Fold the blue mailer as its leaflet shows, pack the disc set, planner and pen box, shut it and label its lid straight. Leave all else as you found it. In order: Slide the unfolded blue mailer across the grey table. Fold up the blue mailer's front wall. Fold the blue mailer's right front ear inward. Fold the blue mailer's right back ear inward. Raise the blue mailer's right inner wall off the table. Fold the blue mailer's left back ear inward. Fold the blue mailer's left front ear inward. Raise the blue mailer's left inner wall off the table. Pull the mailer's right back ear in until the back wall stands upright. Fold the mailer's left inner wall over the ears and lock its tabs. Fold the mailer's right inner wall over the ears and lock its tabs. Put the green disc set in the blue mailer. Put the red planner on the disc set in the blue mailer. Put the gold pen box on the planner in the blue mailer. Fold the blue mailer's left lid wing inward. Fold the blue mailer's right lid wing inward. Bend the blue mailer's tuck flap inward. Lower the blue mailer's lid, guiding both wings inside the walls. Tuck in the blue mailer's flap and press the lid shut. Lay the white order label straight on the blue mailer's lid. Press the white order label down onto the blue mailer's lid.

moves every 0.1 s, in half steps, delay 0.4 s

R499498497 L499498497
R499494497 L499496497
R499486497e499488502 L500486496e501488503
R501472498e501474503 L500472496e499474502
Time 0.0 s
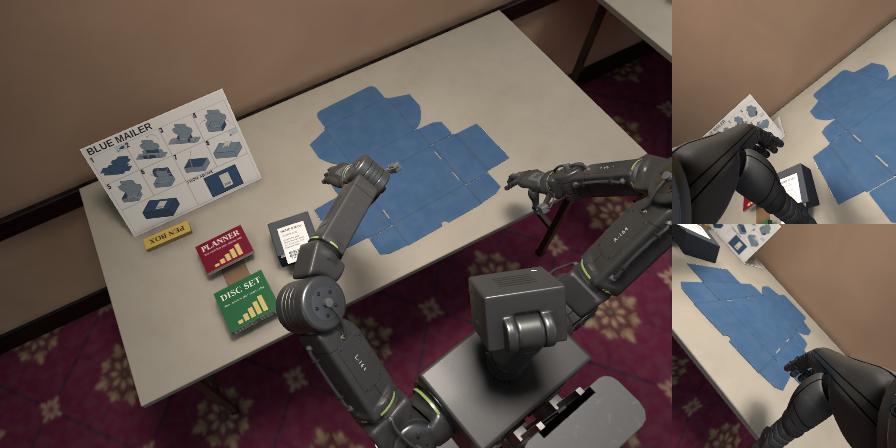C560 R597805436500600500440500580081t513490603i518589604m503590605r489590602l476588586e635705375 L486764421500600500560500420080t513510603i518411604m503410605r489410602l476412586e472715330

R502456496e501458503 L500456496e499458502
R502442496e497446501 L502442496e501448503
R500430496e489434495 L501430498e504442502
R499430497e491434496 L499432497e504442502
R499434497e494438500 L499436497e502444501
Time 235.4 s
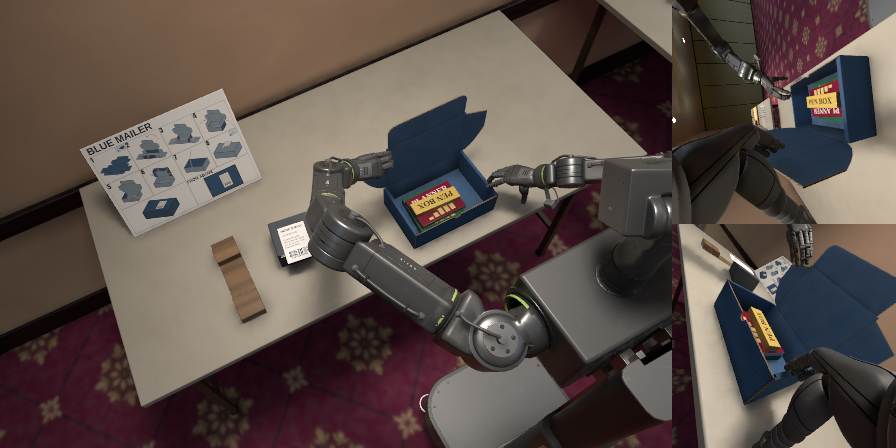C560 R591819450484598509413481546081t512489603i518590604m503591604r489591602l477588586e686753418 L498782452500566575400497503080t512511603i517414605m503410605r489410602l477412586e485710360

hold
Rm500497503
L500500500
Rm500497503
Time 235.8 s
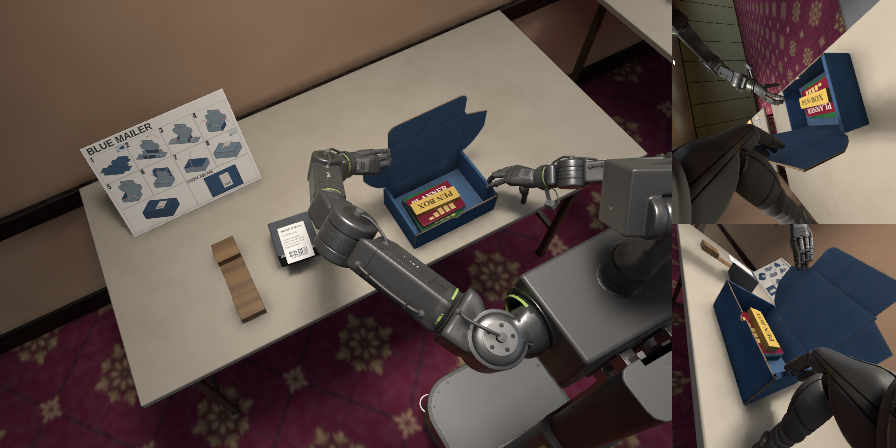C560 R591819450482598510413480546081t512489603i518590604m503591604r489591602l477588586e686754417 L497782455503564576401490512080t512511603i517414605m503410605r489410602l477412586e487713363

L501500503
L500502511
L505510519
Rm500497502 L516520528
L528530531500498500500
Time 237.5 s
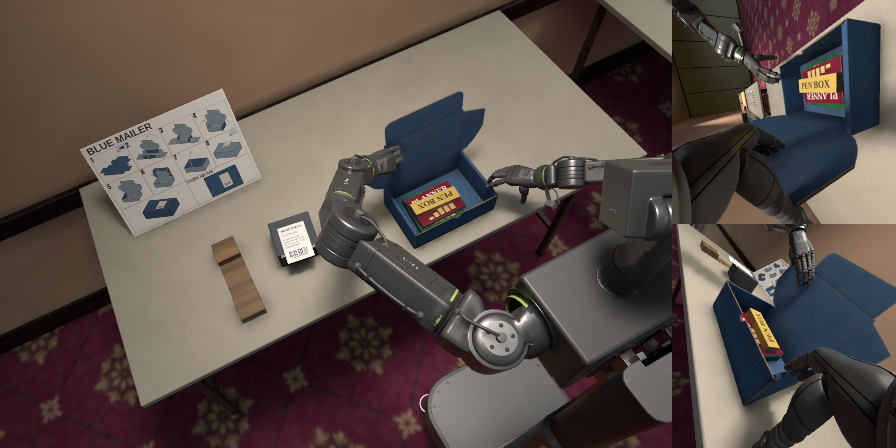C560 R591819450482598510413479546081t512489603i518590604m503590605r489591602l477588586e686754417 L504788459481564574402489484080t510513602i517414605m503410605r490408601l477412586e488715364

L540504477500466500500t505499501r498503501
L547504480500472500500t505499501
L551504486501478498500
L554504494r498499500
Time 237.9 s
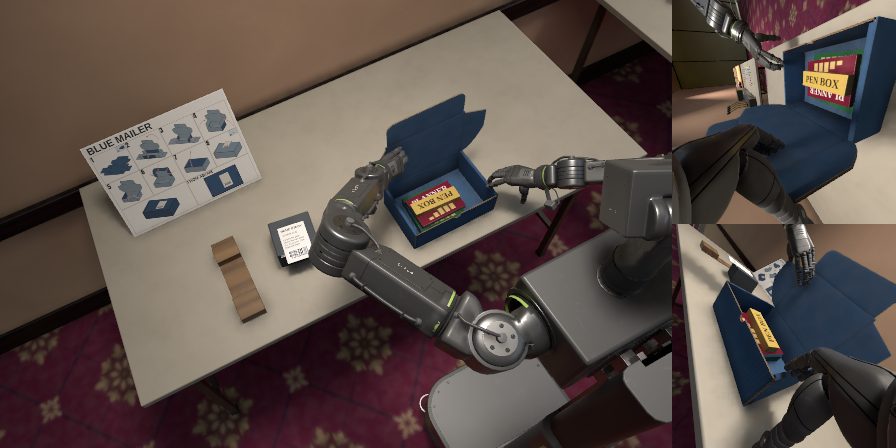C560 R591819450482598510413479546081t512489603i518590604m503590605r489591602l477588586e686754417 L507788455466564569407489464080t511511603i517414605m503410605r491409602l477412586e484714360

L556504499501496498500
L556502506500504500500r500498500
L555502508500506500500
L544500503500508500500t500498501
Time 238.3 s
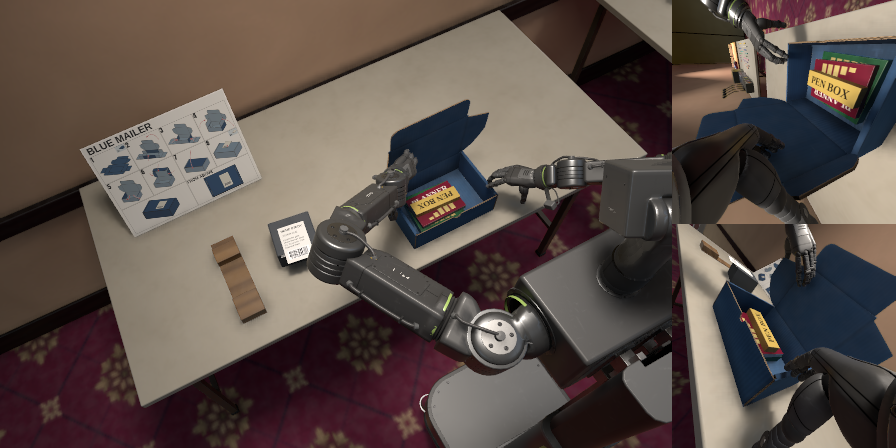C560 R591819450482598510413479546081t512489603i518590604m503590605r489591602l477588586e686754417 L514789451456564563414489451080t514511603i517414605m503410605r489412603l477412586e483718358

L525498491t499498501
L497492475
L473486456t499498501
L459476436t499499500
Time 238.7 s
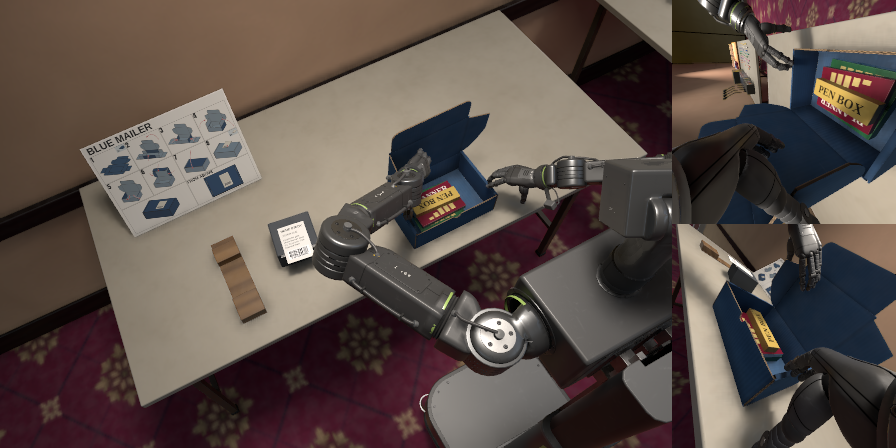C560 R591819450482598510413479546081t512489603i518590604m503590605r489591602l477588586e686754417 L523789452457564563413489452080t515511603i517414605m503410605r489410602l477412586e485720361

L463466416t499499500
L474462411500500500500t499499500
L484466422t499500500e469468429
L491476444
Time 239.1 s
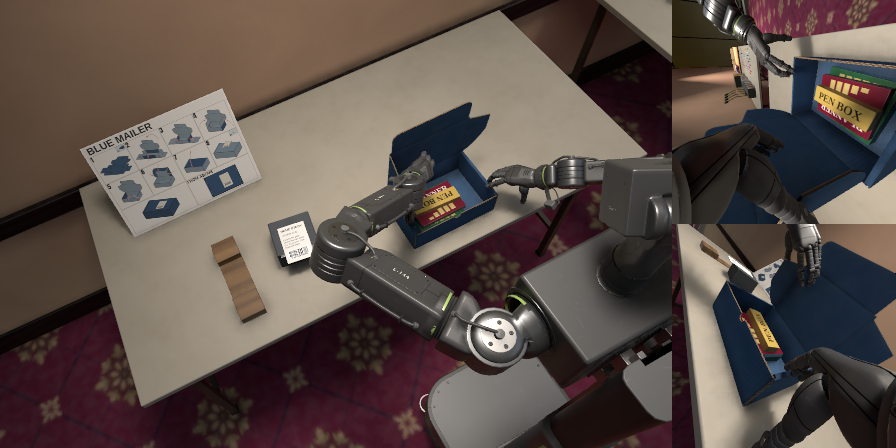C560 R591819450482598510413479546081t512489603i518590604m504590605r489591602l477588586e686754417 L522787447458564564412489454080t514511603i517414605m503410605r489410602l477412586e482719356

Lt500501500
hold
L497498497
hold
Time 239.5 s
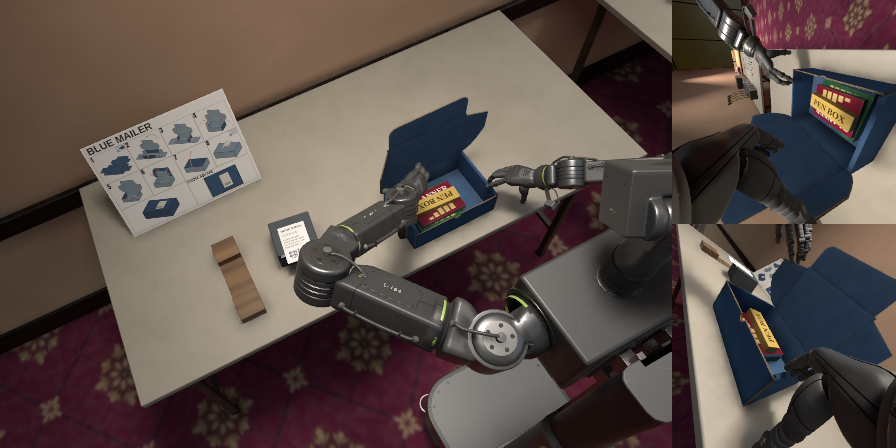C560 R591819450482598510413479546081t512489603i518590604m503590605r489591602l477588586e686754417 L519782435458564565412490454080t513510603i517414605m503410605r489410602l477412586e477716346

L498500499
hold
hold
hold
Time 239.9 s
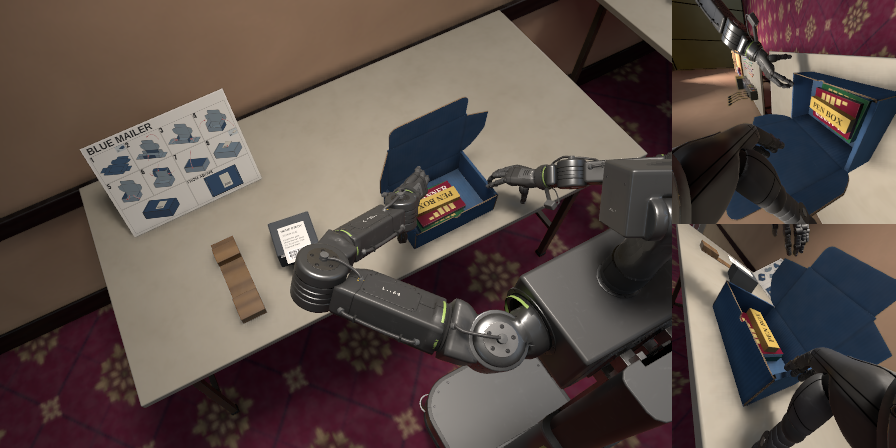C560 R591819450482598510413479546081t512489603i518590604m503590605r489591602l477588586e686754417 L518781432458564564412490454080t513511603i517413605m503410605r489410602l477412586e476714343

L499502502
hold
L499502502
L499502502
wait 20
R501506498 L499504497499498497500
R501494498 L500510494497492492500
R500470500 L503520488494484482500
R499446502500496496500m500496502 L505526483493476475500
R495434511510486497500m500499500 L507532477491472470500
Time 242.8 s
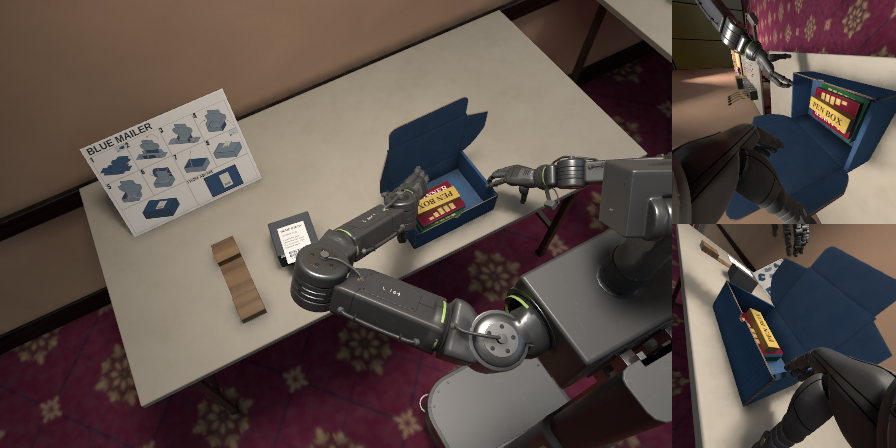C560 R591819450482598510413479546081t512489603i518590604m503590605r489591602l477588586e686754417 L518781433458564564412489454080t513511603i517413605m503410605r489410602l477412586e476714343

R493438521518474499500m500502498 L509536473490468468500
R490448530524464499500m500503498 L509538473488468465500
R488456539528460501500 L508540475489466463500
R490462541528458501500 L507542477489466463500
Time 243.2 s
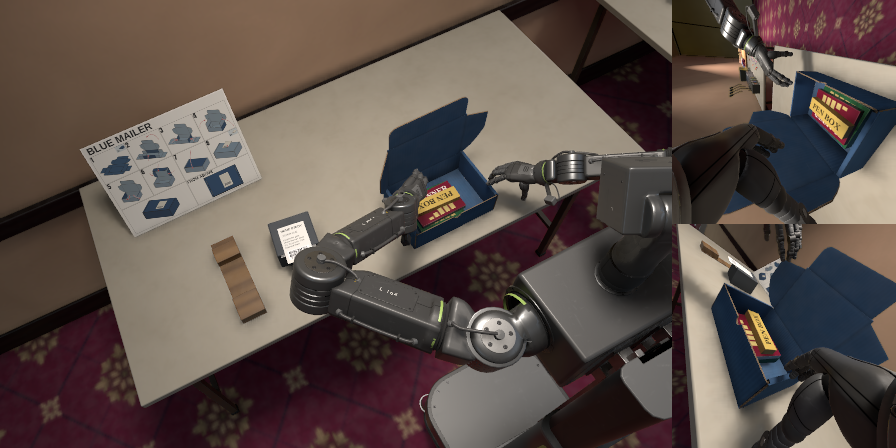C560 R591815451484598509413482545081t512489603i518590604m503587607r489591602l477588586e687752418 L518785431459570558416496446080t513511603i517413605m503410605r489410602l477412586e475717342

R490462539530458501500 L506542474488466465500
R490462539530458500500 L506542474488466465500
R490462539530460500500 L507540473488466465500
R490464541530460500500 L506540474488466465500
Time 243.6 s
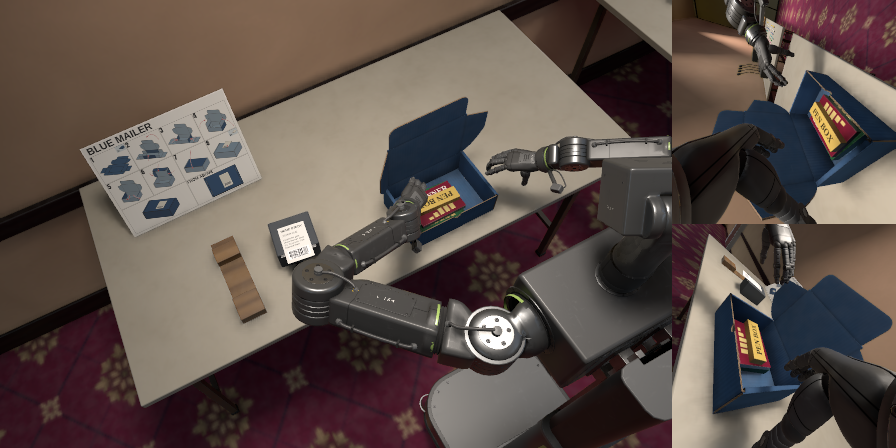C560 R589806456482597518406478525081t512489603i518590604m503589605r490591602l477588586e687745421 L520791427464581547427507432080t513511603i517413605m503410605r489410602l477412586e474724340

R490464541530460500500 L506540474488466465500
R488464540530458501500 L504542474488466465500e502536484
R488462539530458501500 L505542472489466463500e502532484
R488462539530458501500 L504542474489466463500e503534482
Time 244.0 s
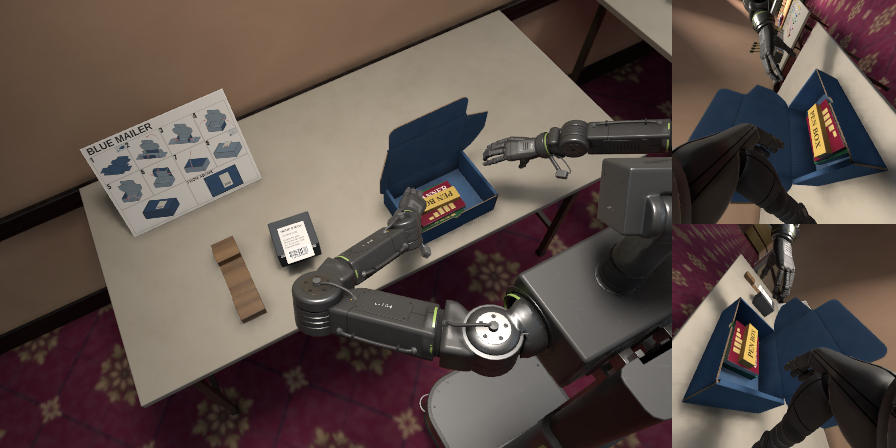C560 R587800464476592530403476497081t512489603i518590604m503590605r490591602l477588586e684738425 L521799422474591534446515417080t513511603i517413605m503410605r489410602l477412586e474733337

R490464539530458501500 L506546474488466465500e503536482
R488462539532458502500 L502556479490468468500e508544486
R488464539532458502500 L501566483491472470500e511546489
R488464540530458500500 L499564491493480480500
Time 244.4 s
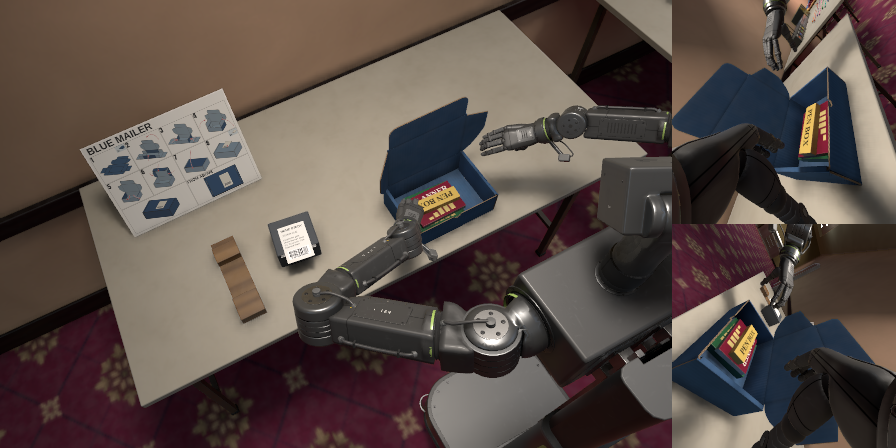C560 R586795470469588537406478474081t512489603i518590604m503590605r490591602l477588586e682738426 L522805419486596525463519409080t513511603i517413605m503410605r489410602l477412586e474737335

R487468542530458500500 L500556496
R487470542530458500500 L501540498
R484474543530458501500 L501528498
R480478544530458501500 Lm500501500
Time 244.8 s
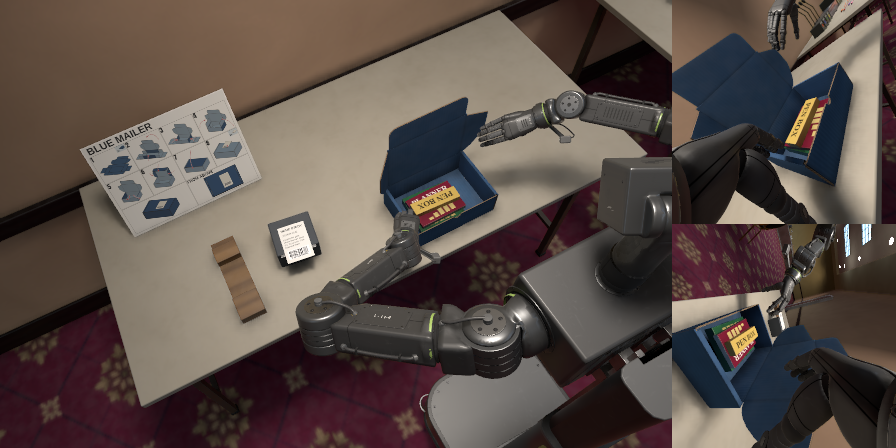C560 R584789477460581543415484450081t512489603i518590604m503590605r490591602l477588586e679741428 L523814416500598518483518403080t513511603i517413605m503410605r489410602l477412586e475744332

R475484546530460500500e433500526
R472488547530460500500 Li500497499m500504502
R473490545529464499500 Lm500505502
R477492536522470500500 Lm500505503
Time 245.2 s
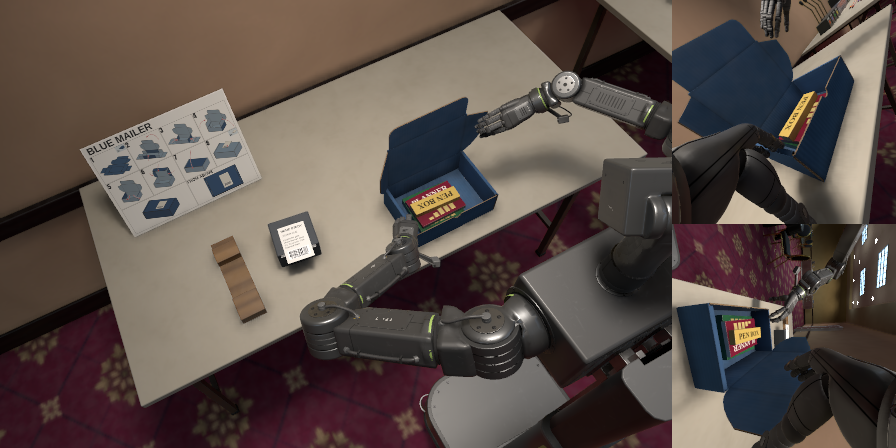C560 R581784483449574545429493430081t512489603i518590604m503590605r490591602l477588586e672742431 L523819415502598519486519403080t513511603i518413605m503407604r489410602l477412586e476748331

R483494525515478500500 L498512499494500500500m500506503
R490496513509486499500
Li500501500m499507503
Lm499507504
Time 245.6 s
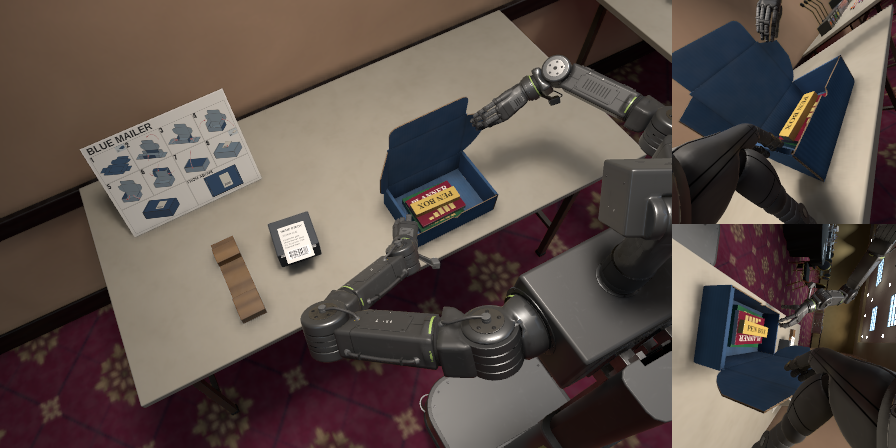C560 R577782491440567544446506416081t512489603i518590604m503590605r490591602l477588586e661743435 L523820415502598520486520403080t513511603i518410604m504407603r489410602l477412586e477749331

L501514498m499508504
L501514498
Lm499509503
hold
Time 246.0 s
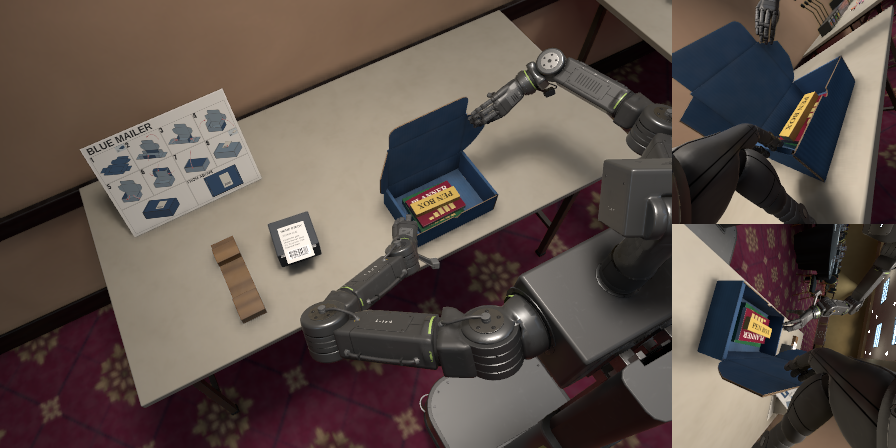C560 R575782493436564542453510413081t512489603i518590604m503590605r490591602l477588586e655742436 L523819415502598520486520403080t513511603i518411604m504407604r489410602l477412586e477749331

Lm499510503
R499502502
R498502504 Lm499510503
R498502504 Lm499511503
hold
R499500502
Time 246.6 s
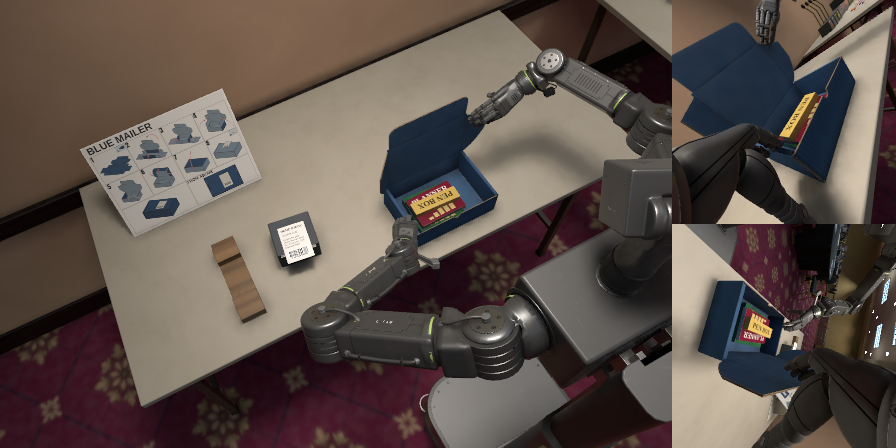C560 R575782493436565542453510413081t512489603i518590604m503590605r490591602l477588586e655742437 L523819415503598521486521403080t513511603i518411604m504408605r489410602l477412586e477749330

Lm499512503
hold
hold
Lm499513503
hold
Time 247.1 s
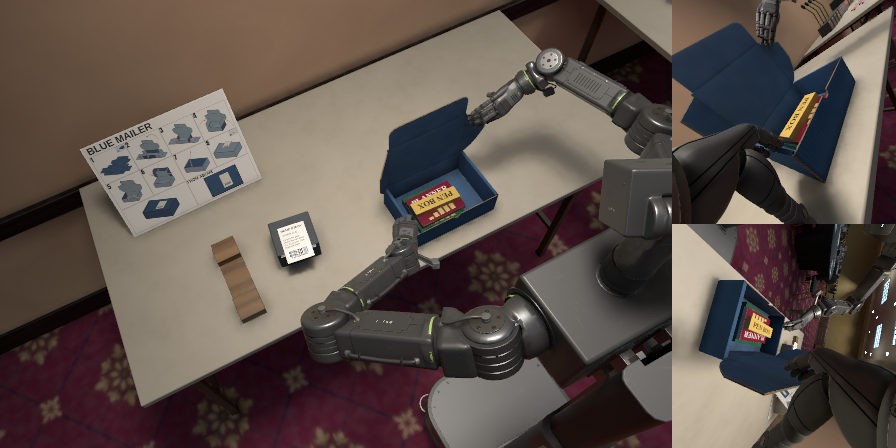C560 R575782493436565542453510413081t512489603i518590604m503590605r490591602l477588586e654742437 L523819416503598521486521403080t513511603i518411604m503409605r489410602l477412586e477749330

hold
Lm500513503
Lm500514503
hold
hold
hold
Lm499515502
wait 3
Lm500515503
hold
R497500501
R492502503
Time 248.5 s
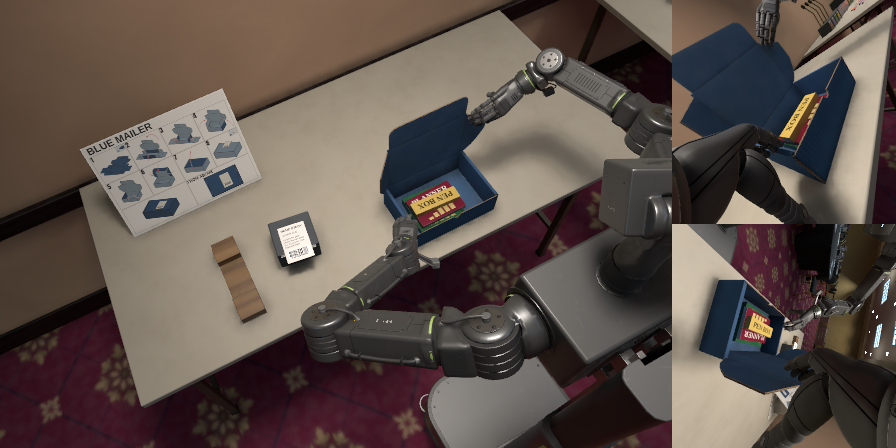C560 R575782494436565542453510413081t512489603i518590604m503590605r490591602l477588586e654742437 L523819416502598521486521403080t513511603i518411604m503409605r489410602l477412586e477749331

R482506506
R469518502
R458528496502502501500
R453536487502504501500 Lm501516503
R456536482500510500500
R473526480500520500500
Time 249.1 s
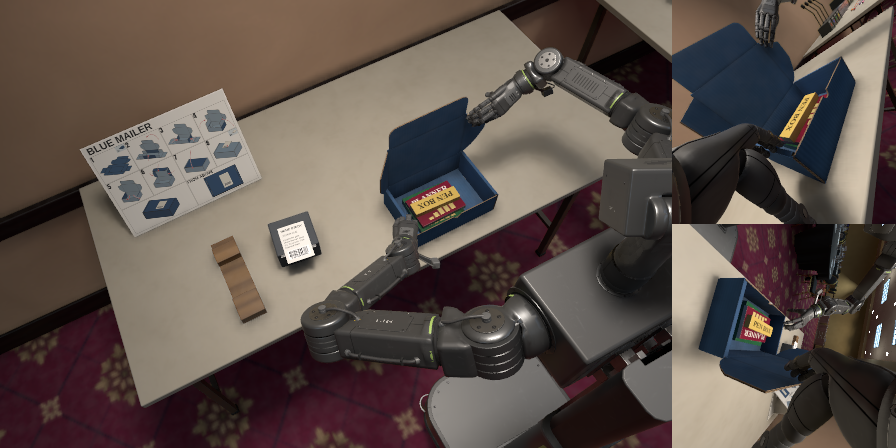C560 R573783494436565542453510413081t512489603i518590604m503590605r490591602l477588586e651743437 L523819416502598521486521403080t513511603i518411604m503409605r489410602l477412586e477749331

R490514483500530500500e544502492
R502506484500538500500
R507502483500540500500 Lm500517503
R508502482500540500500r500499500
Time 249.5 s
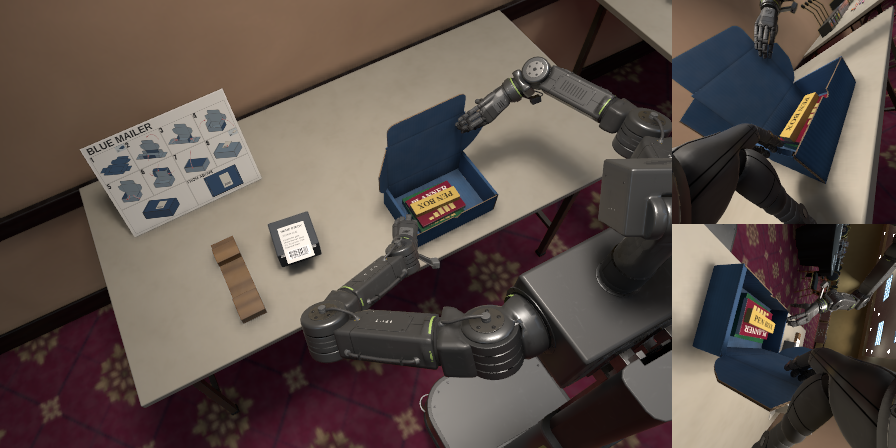C560 R567788493437564544450510414081t512489603i518590604m503590605r490591602l477588586e648745437 L523819416502598521486521403080t513511603i518411604m504409605r489410602l477412586e477749330

R507502479500540500500 Lm500517503
R506502474500540500500t502501501
R505502472500540500500t503501501r499497501
R502502468500538500500t504501501r499496501 Lm500518503
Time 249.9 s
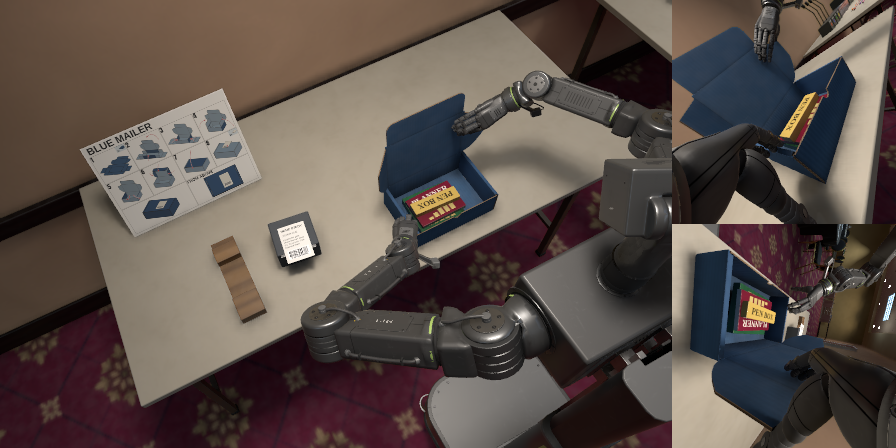C560 R567789490448564556434511426081t511489603i518590604m503590605r490592602l477588586e656745435 L523819416502598521486521403080t513511603i518411604m504409605r489410602l477412586e477749331

R500504463499536502500
R492506456499532502500t505502501r499495501
R486506449499528502500t505502501e507496499
R479504450499522502500t505502501e502516496
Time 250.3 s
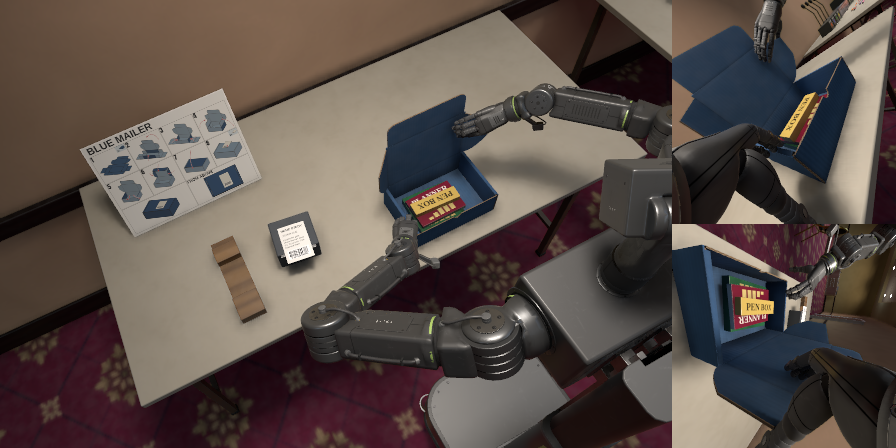C560 R569789486463564567418512444081t510488603i518590604m503590605r490592601l477588586e664740435 L523819416502598521486521403080t513511603i518411604m503409605r489410602l477412586e477749331

R474504453499516502500t505502501r498500501e493526497 Lm500518502
R468502457502508501500t503503501r500502500e487524499
R462502461502500501500r500502500
R460502462502496501500t501504501
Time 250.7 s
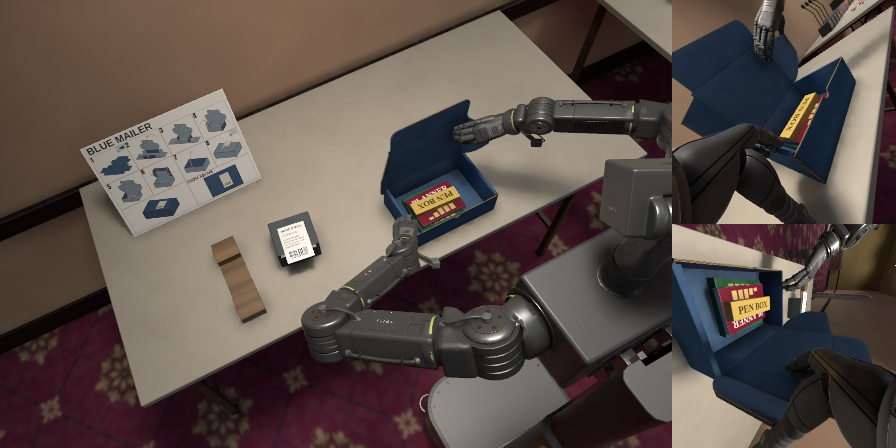C560 R568789480472565571411511456081t513488603i518590604m503590605r490588602l477588586e666737434 L523819416502598521486521403080t513511603i518411604m503409605r489410602l477412586e477749331

R464502466500492500500t500503501r500501500
R487498475t499503501
R515494485
R548486494t499503500
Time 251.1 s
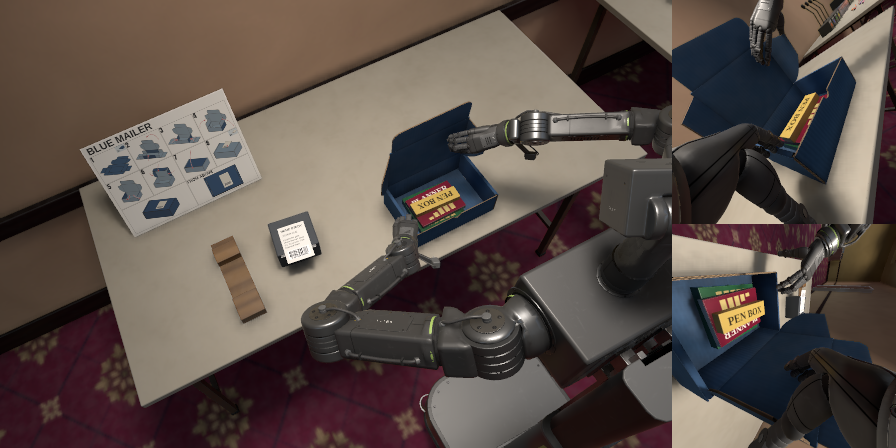C560 R564790473475564572409510459081t516488603i518590604m503590605r489589602l477588586e665740434 L523819416502598521486521403080t513511603i518411604m503410605r489410602l477412586e477749331

R571478495t499502500
R586468481t499501500
R588462469t499500500
R573464465t499499500
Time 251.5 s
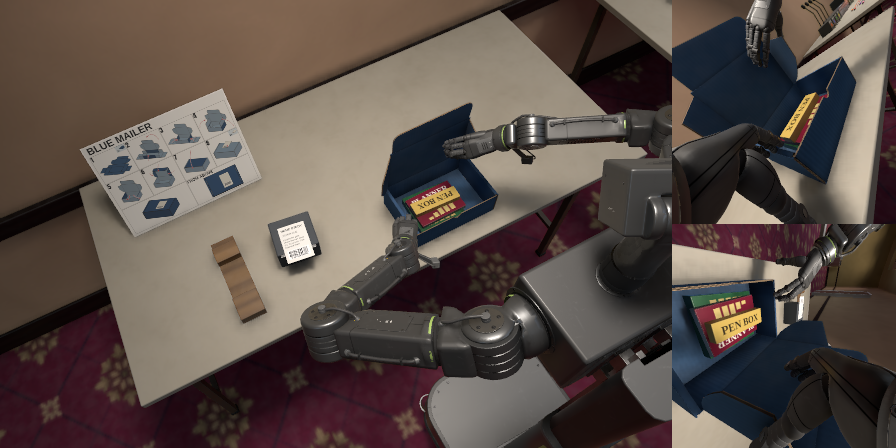C560 R562789469472564571411510456081t515490603i518590604m503590605r489590602l477588586e664741434 L523819416502598521486521403080t513511603i518411604m503410605r489410602l477412586e477749331

R553472472t499498500
R528484484t500498500
hold
Lm501517502
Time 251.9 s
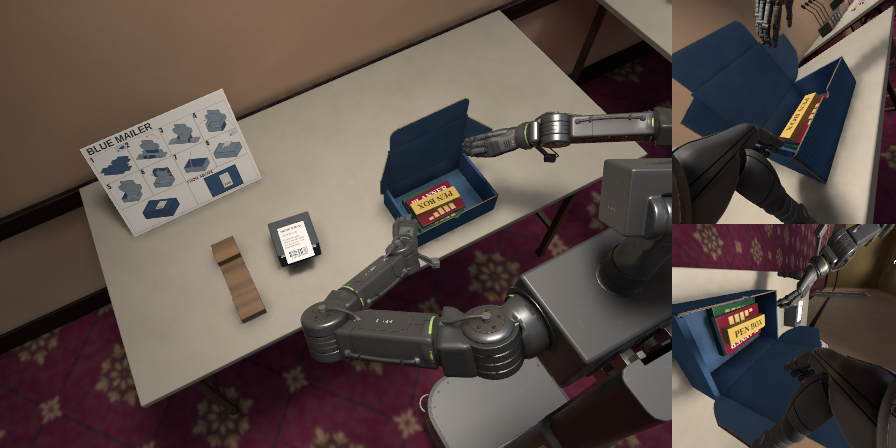C560 R577784466472564572411510456081t513491603i518590604m503590605r489590602l477588586e679736429 L523819416502598521486521403080t513511603i518411604m503410605r489410602l477412586e477749331

hold
Lm501517503
hold
hold
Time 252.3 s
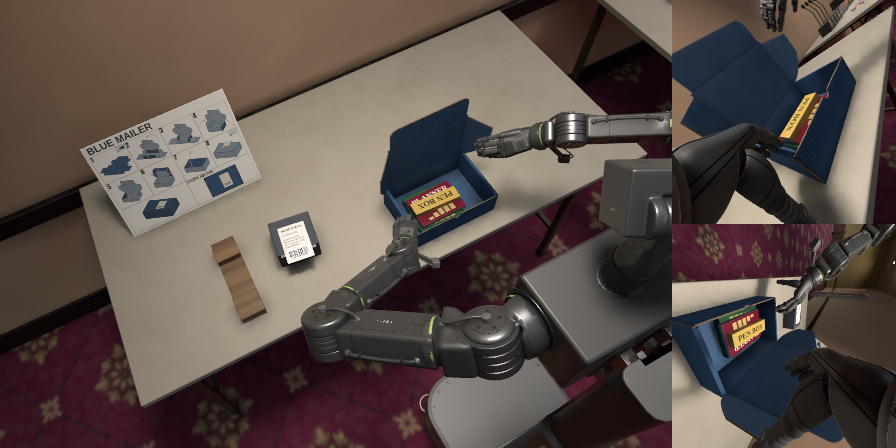C560 R581782464472564571411510456081t513489603i518590604m503590605r489590602l477588586e683734427 L523819416502598521486521403080t513511603i518411604m503410605r489410602l477412586e477749331

hold
hold
R499498497
hold
hold
Lm500518502
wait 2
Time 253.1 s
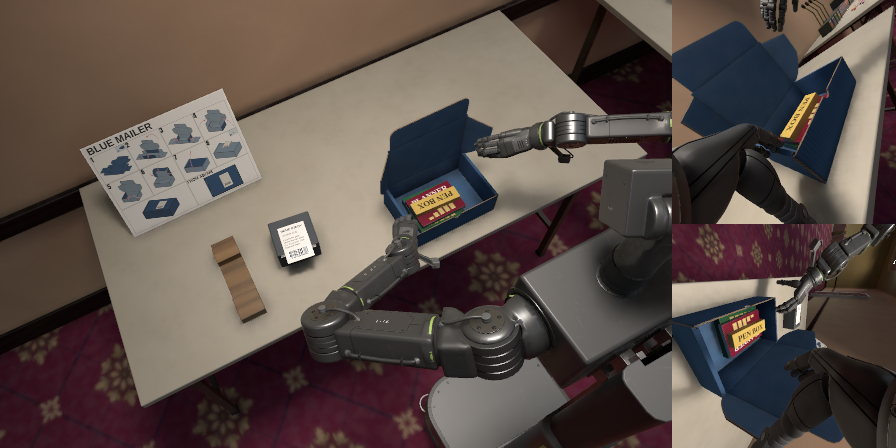C560 R581782464472564571411510456081t513489603i518590604m503590605r489590602l477588586e683734427 L523819416502598521486521403080t513511603i518411604m504410605r489410602l477412586e477749331

R496496498497502501500t500504501i500496501m500496500r500496500l500498501
R492490499494508504500t500509501i499490501m500490500r500490500l500494503
R486480498488516508500t500510501i500490501m500487500r500488500l500493504
R480470496482524512500t500512500i500490500m500488500r500489500
R474462494478528517500t500512500i500488500m500488500r500489500
R472458495475532518500t500512500i500488500m500488500r500488500l500494502
R470456494473534519500t500504500i500498500m500499500r500494500l500489502
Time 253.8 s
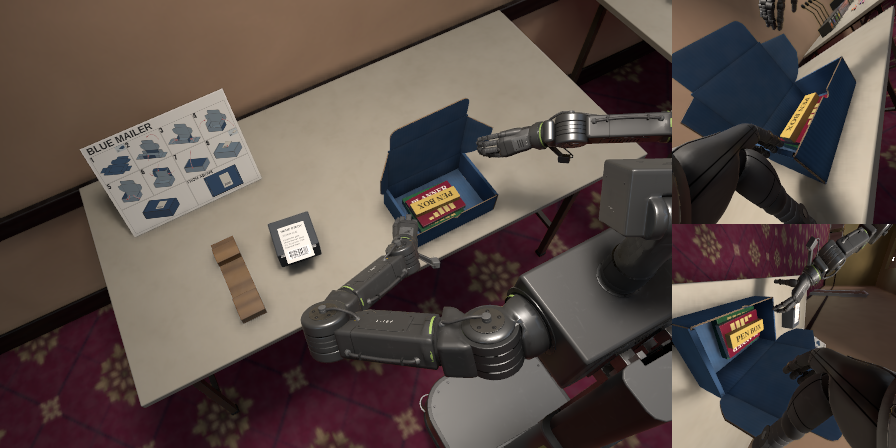C560 R580781464473565571410509458074t513496604i518582605m503583605r489583602l477584588e683734427 L523819416502598521486521403080t513511603i518411604m503410605r489410602l477412586e477749331

R470456494473536519500t501516498i500493499m500496499r500494500l500487502
R472456495473536519500t500503500i500495500m500496500l500495500
R472456495473536519500t500499500i500498500m500498500l500496500
R471456497473534519500t500511498i500493500m500496500
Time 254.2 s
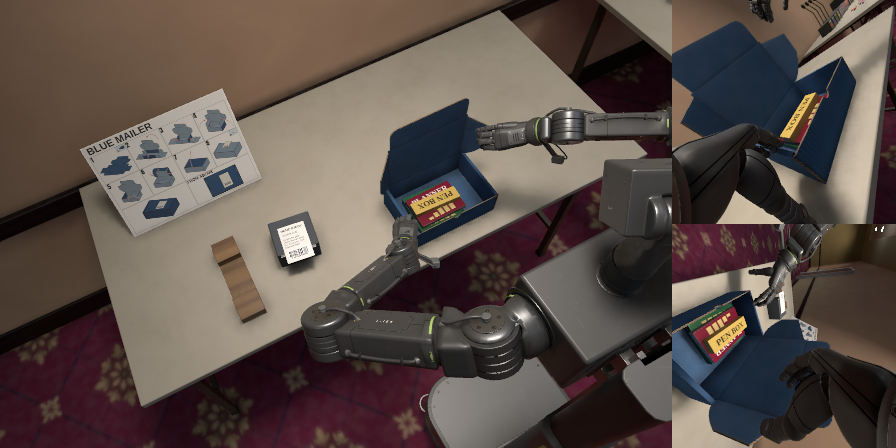C560 R577775463478572566404496472046t513510605i518568605m503567605r489568602l477577591e681735428 L523819416502598521486521403080t513511603i518411604m503410605r489410602l477412586e477749331

R471456497473534517500t499500500i500499500m500499500
R471456497473534517500t500509499i500495500m500497500
R471458497473536517500t500494501i500503500m500500501
R472460499475536520500 Lm501517502
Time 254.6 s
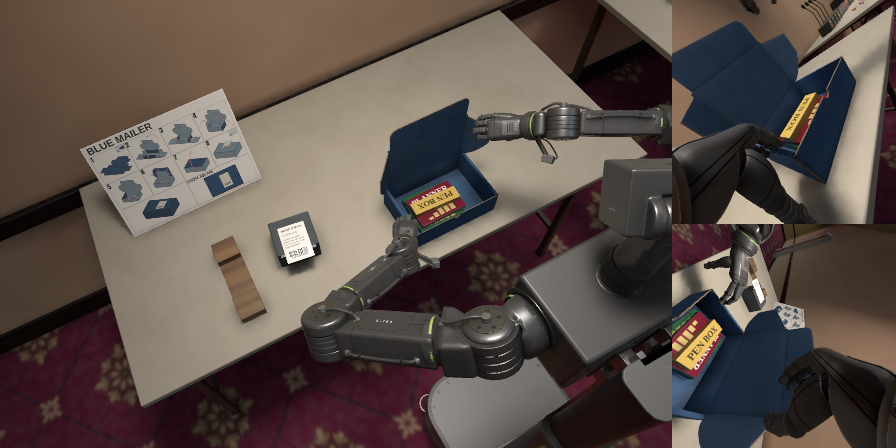C560 R572769462483579558402484493038t513514604i518565605m503565605r489565602l477567592e677737430 L523819416502598521486521403080t513511603i518411604m503410605r489410602l477412586e477749331

R472462504475536520500i500503500m500501500
R473466508475534520500e462496514
R475468513473534519500e460498514
R475472520473534519500e462498513
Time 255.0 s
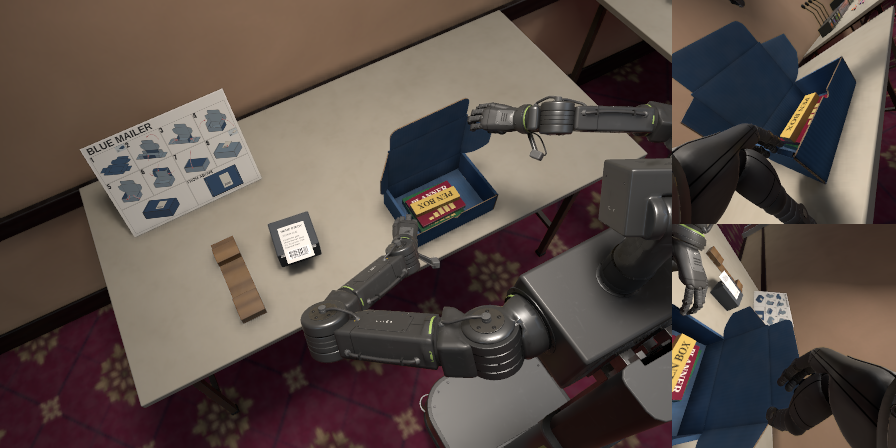C560 R568762461485586549404475515031t513519604i518562605m503563605r489564602l477566592e672738432 L523819416502598521486521403080t513511603i518411604m503410605r489410602l477412586e477749331

R475476524473536519500
R477480529473536517500
R477484534473536517500
R478486538473534517500
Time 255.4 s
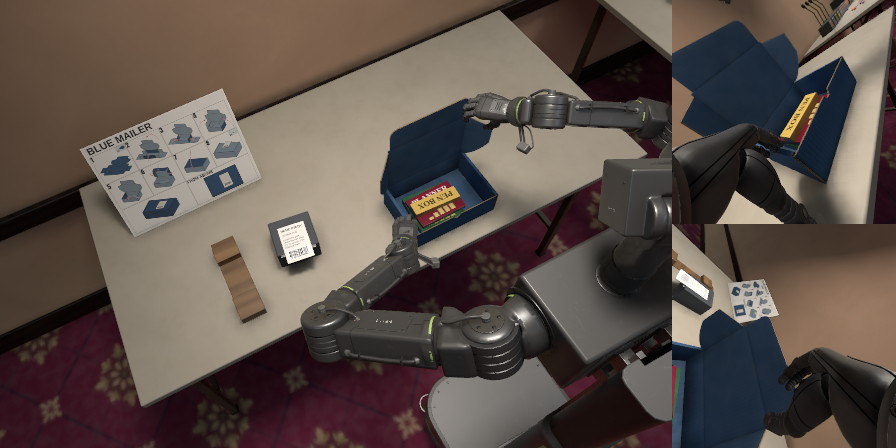C560 R564757462484591539412469537036t513515604i518564605m503564605r489564602l477566592e666738435 L523819416502598521486521403080t513511603i518411604m504410605r489410602l477412586e477749331

R479490541473534519500 Lm500518502
R478490543475534520500
R478492543475536520500
R477492545475536518500
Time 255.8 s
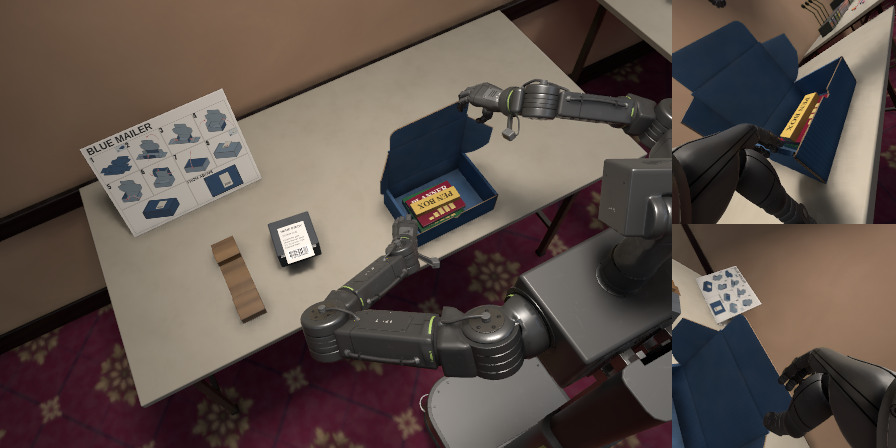C560 R560754467482594528425468558036t513515604i518564605m503564605r489564602l477566592e660738436 L523819416502598521486521403080t513511603i518411604m504410605r489410602l477412586e477749331

R481494542476534516500
R484496534481526514500
R489496526485520511500
Lm500517502
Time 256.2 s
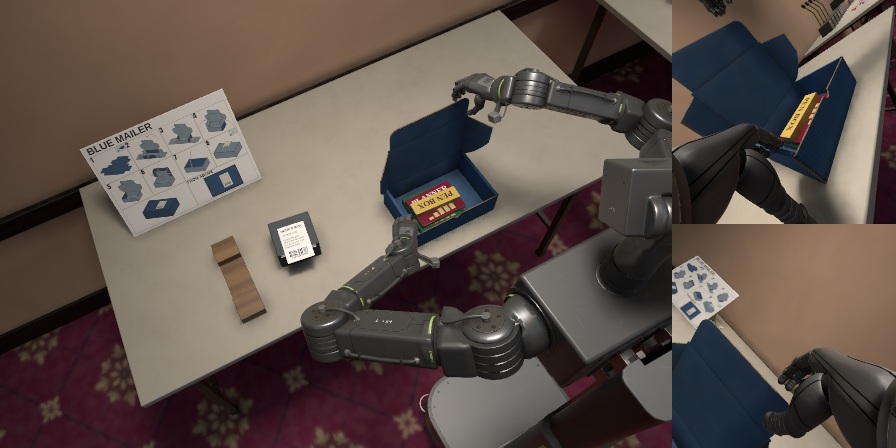C560 R556752473476595518441471575036t513515605i518564605m503564605r489564602l477566592e654740437 L523819416502598521486521403080t513511603i518411604m503410605r489410602l477412586e477749331

hold
hold
hold
R497506501498500499500t500503500i500498500m500497500r500497500l500497500
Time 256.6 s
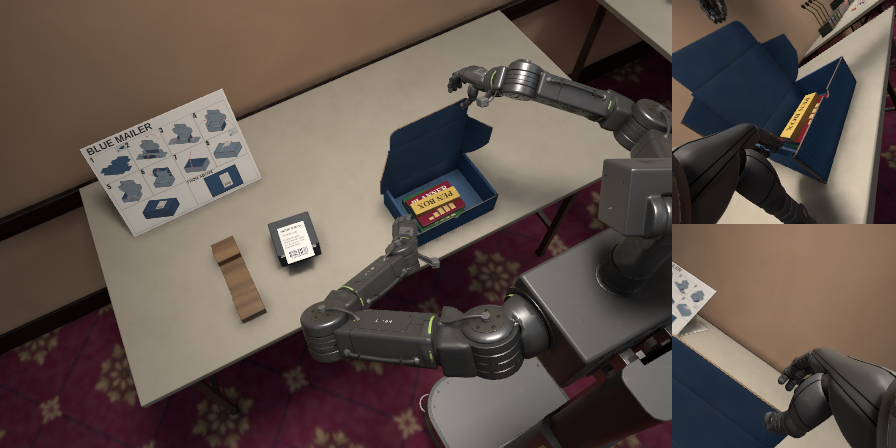C560 R554752479471595511454476586036t513515605i518564605m503564605r489564602l477566592e648740438 L523819416502598521486521403080t513511603i518411604m503410605r489410602l477412586e477749331

R497516501497500497500t500505500i500495500m500495500r500495500l500495500
R495534502492500494500
R494550504486502492500t500505499i500498500m500499500r500495500l500495500
R494560504486502492500t501516496i500493499m500496499r500495500l500495500
R495564502488500493500t500503500i500496500m500495500r500495500
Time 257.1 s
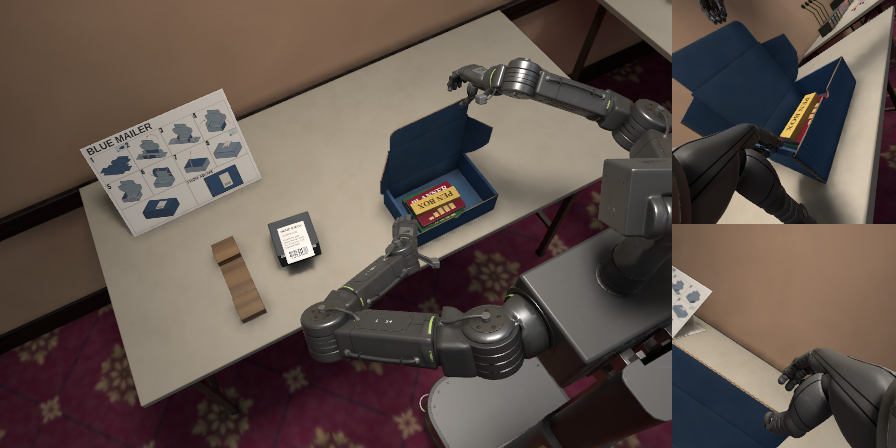C560 R554752479470595511456477587035t513516605i518564605m503563605r489564602l477565592e647740438 L523819416502598521486521403080t513511603i518411604m503410605r489410602l477412586e477749331

R497562501t499500501i500496500r500494500l500495500e498518495
R499560502498500499500t499498502i500497501m500496501r500495500l500495500e502520494 Lm500517503
R500554500507502505500t500501501i500496500m500495500l500495500
R501544498518500509500t500504500i500495500m500495500
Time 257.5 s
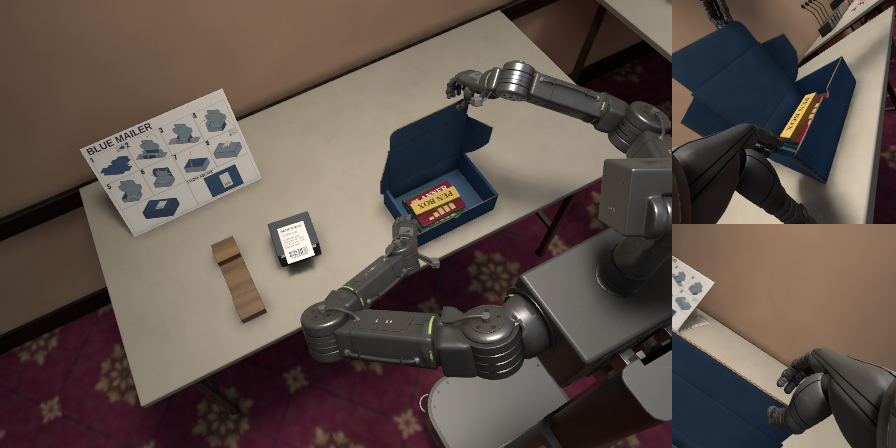C560 R553758480474596505456483588022t513524603i518558605m503559605r489557602l477559592e645742438 L523819416502598521486521403080t513511603i518411604m503410605r489410602l477412586e477749331

R502530494529500514500t501508498i500495499m500497499l500499500
R503518493538500518500t500502500i500498500m500499500
R506510492541500521500t500508498i500496499m500497499 Lm500518503
R504508491545500523500t499498500i500501500m500500501
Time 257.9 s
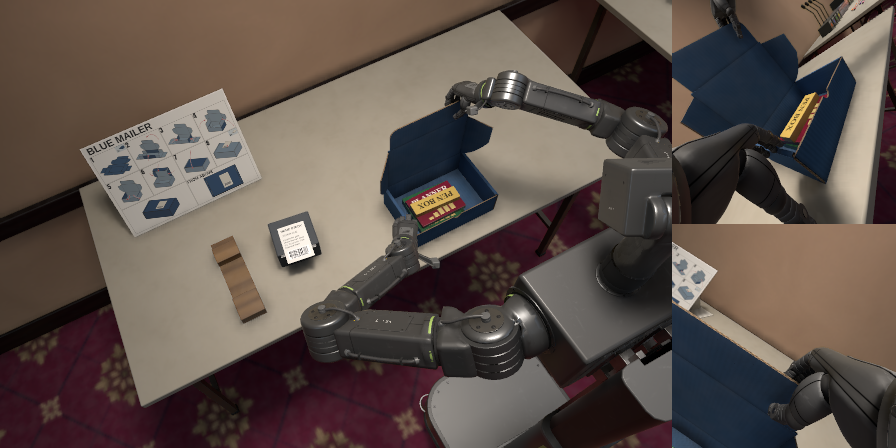C560 R553768480475597503456486588014t513526605i518553605m503553606r489551602l477553592e645745437 L523819416502598521486521403080t513511603i518411604m503410605r489410602l477412586e477749330

R504506491545500523500t500498500
R504508491545500523500t499497501i500502501m500501500
R504510491545500523500e524552467
R504512491545500523500e520556463 Lm501518502
